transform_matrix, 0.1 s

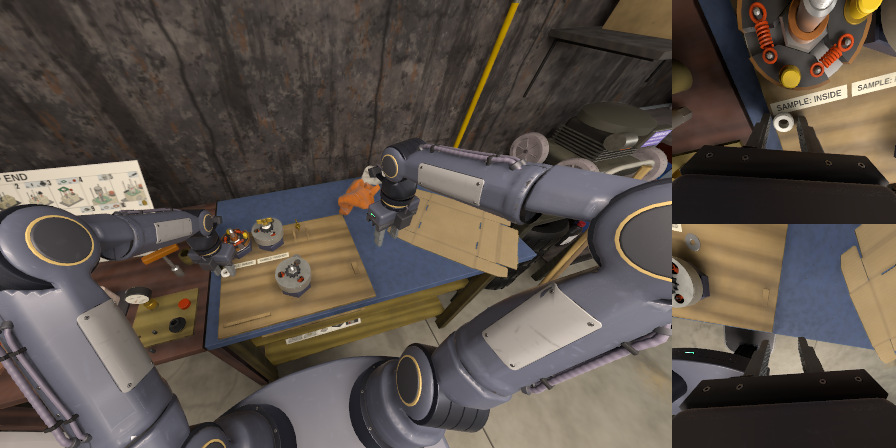R 375 -245 204, 0 0 -100, 26 -96 0, 40. L 506 212 25, -1 0 -100, -34 -94 0, 38. Base. Camera 49 -21 666, 65 -18 -74, -27 -96 0
right matrix: 0.964 0.264 -0.004 0.375 0.264 -0.964 -0.002 -0.245 -0.005 0.001 -1.000 0.204; gripper: 0.040
left matrix: 0.941 -0.339 -0.006 0.506 -0.339 -0.941 0.000 0.212 -0.006 0.003 -1.000 0.025; gripper: 0.038
base: 0.000 0.000 0.000

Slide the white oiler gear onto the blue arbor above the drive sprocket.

right matrix: 0.964 0.264 -0.005 0.375 0.264 -0.964 -0.002 -0.245 -0.005 0.001 -1.000 0.204
left matrix: 0.941 -0.339 -0.005 0.507 -0.339 -0.941 -0.001 0.212 -0.005 0.003 -1.000 0.026; gripper: 0.022
